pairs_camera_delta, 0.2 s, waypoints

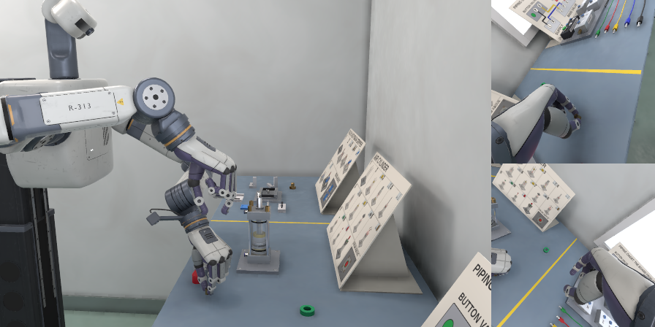R -57 81 817, 1 98 21, 100 -2 8, 12, tips 15 28 124, 16 66 126, 7 44 74, -10 40 66, -22 39 60. L -85 288 1033, 1 98 21, -70 -14 70, 0, tips 15 -34 124, 17 -54 126, 7 -44 70, -10 -40 62, -21 -39 56. Base. Camera 517, -1 -98 -20

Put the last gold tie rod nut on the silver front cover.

R: position x=+0 y=+0 z=+0 grip=+1 thumb thumb_x=+0 thumb_y=+0 thumb_z=+0 index index_x=+0 index_y=+0 index_z=+0 middle middle_x=+0 middle_y=-1 middle_z=+0 ring ring_x=+0 ring_y=+0 ring_z=+0 little little_x=+0 little_y=+0 little_z=+0 | L: position x=+0 y=-15 z=-3 thumb thumb_x=+1 thumb_y=-10 thumb_z=-3 index index_x=+1 index_y=+11 index_z=-5 middle middle_x=+0 middle_y=+0 middle_z=-3 ring ring_x=+0 ring_y=+0 ring_z=-3 little little_x=+0 little_y=+0 little_z=-2 | base forward=+0 left=+0 turn_left=+0.0
